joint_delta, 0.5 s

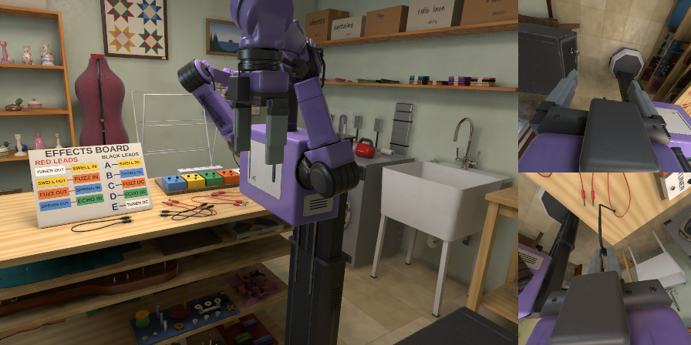R joints 139 2 -126 121 47 -97 -75, -42 -488 1215, -24 15 -96, -53 -85 0, 11. L joints 170 -20 -47 93 59 -116 -6, 384 394 1303, 0 0 -100, 0 -100 0, 94. Torso joints 772. Base. Camera 659 867 1413, -49 -83 -26, -86 50 3

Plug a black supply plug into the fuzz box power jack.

R605472422351569313595489 L499500500500500500501500 B500500500
